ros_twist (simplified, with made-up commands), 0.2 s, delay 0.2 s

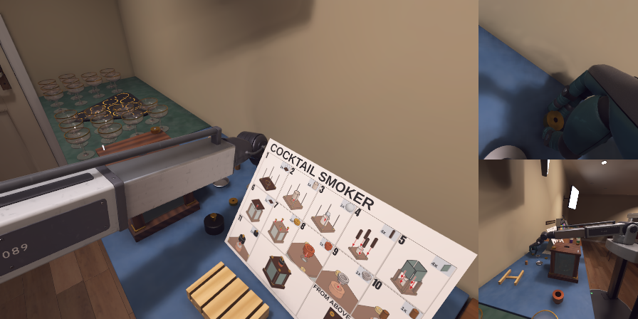R 872 -97 876, 1 0 -100, 94 -34 1, 20, tips 15 28 121, 24 63 123, 6 64 123, -9 31 76, -18 32 68. Base. Camera 251 -439 1457, 65 52 -56, 61 -79 -2

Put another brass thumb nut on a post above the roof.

twist: {linear: {x: -0.035, y: 0.090, z: 0.115}, angular: {x: 0.00, y: 0.00, z: 0.26}}
gripper: {position: 0.004}
thumb: {thumb_x: 0.000, thumb_y: 0.000, thumb_z: 0.000}
index: {index_x: -0.004, index_y: -0.007, index_z: 0.000}
middle: {middle_x: 0.001, middle_y: -0.006, middle_z: 0.001}
ring: {ring_x: 0.000, ring_y: -0.002, ring_z: -0.005}
little: {little_x: 0.000, little_y: -0.006, little_z: -0.013}
cmd_vel: {linear: {x: 0.000, y: 0.000}, angular: {z: 0.00}}
